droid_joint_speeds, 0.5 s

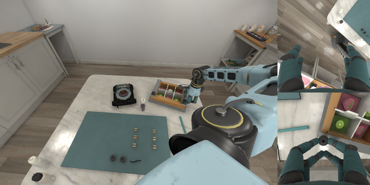R joints 66 114 -98 97 -83 60 -151, 233 -613 99, 0 0 -100, 66 -75 0, 18, tips 19 -18 130, 19 17 130, -19 5 127, -19 -5 127. L joints 169 69 -135 102 121 -115 109, 359 370 475, 0 0 -100, -19 -98 0, 112, tips 19 66 131, 19 -66 131, -19 -66 131, -19 66 131. Torso joints 812. Base. Head -43 46. Camera 111 -56 654, 51 -48 -71, -68 -73 0

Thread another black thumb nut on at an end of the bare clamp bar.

[-0.01, 0.00, -0.02, 0.00, 0.00, -0.03, 0.15, 0.97, 0.000, 0.000, 0.000, 0.000, 0.000, 0.000, 0.000, 0.000, 0.000, 0.000, 0.000, 0.000, 0.00, 0.00, 0.00, 0.00, 0.00, 0.00, 0.00, 0.00, 0.000, 0.000, 0.000, 0.000, 0.000, 0.000, 0.000, 0.000, 0.000, 0.000, 0.000, 0.000, 0.000, 0.000, 0.000, 0.000, 0.00, 0.00]
